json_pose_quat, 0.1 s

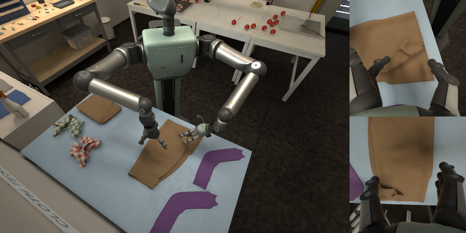R 510 -175 943, 5 6 -100, -64 -76 -8, 126, tips 0 -75 145, 23 74 147, 0 74 147, -23 73 147. L 457 74 908, -44 -48 -75, -56 81 -19, 85, tips 0 56 146, 23 -103 129, 0 -47 147, -23 -102 129. Base. Camera 996 -150 1824, -59 12 -80, 19 98 0
{"right": {"position": [0.510, -0.175, 0.943], "rotation": [0.038, -0.939, 0.343, -0.014], "gripper": 0.126, "thumb": [0.000, -0.075, 0.145], "index": [0.023, 0.074, 0.147], "middle": [0.000, 0.074, 0.147], "ring": [-0.023, 0.073, 0.147]}, "left": {"position": [0.457, 0.074, 0.908], "rotation": [0.297, 0.249, -0.903, 0.185], "gripper": 0.085, "thumb": [0.000, 0.056, 0.146], "index": [0.023, -0.103, 0.129], "middle": [0.000, -0.047, 0.147], "ring": [-0.023, -0.102, 0.129]}, "base": [0.000, 0.000, 0.000]}

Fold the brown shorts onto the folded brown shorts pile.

{"right": {"thumb": [0.000, -0.076, 0.145]}, "left": {"position": [0.448, 0.060, 0.906], "rotation": [0.237, 0.228, -0.930, 0.161], "gripper": 0.068, "thumb": [0.000, 0.048, 0.145], "middle": [0.000, -0.036, 0.146]}}
